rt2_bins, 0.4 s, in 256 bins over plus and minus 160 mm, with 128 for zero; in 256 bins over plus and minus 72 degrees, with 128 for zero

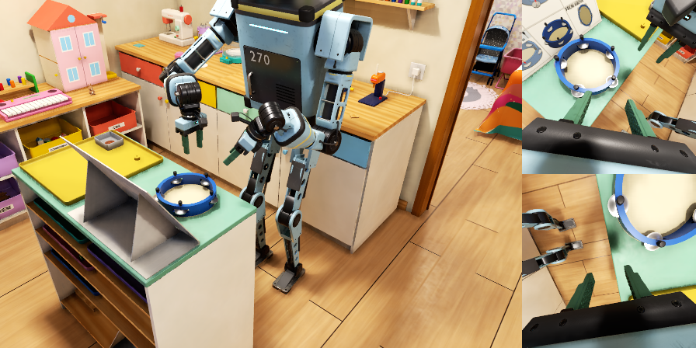R 413 -97 884, 0 1 -100, 100 0 0, 54. L 428 103 930, 28 -58 -77, -90 -43 0, 60. Base. Camera 1280 901 1608, -66 -52 -54, -63 78 3

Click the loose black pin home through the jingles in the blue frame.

1 128 128 128 128 128 128 131 128 128 128 128 128 128 115 128 128 128
